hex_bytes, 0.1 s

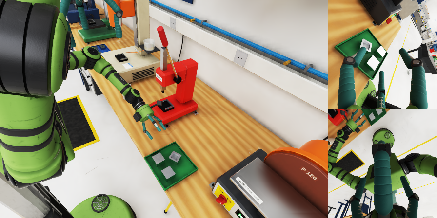R -154 163 410, 0 100 0, 54 0 -84, 102. L -6 683 573, 60 42 -68, 9 -88 -47, 81. Camera 841, 2 68 74, 100 -3 0

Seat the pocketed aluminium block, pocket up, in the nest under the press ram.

80080080080080080000080D7B2857819868740391
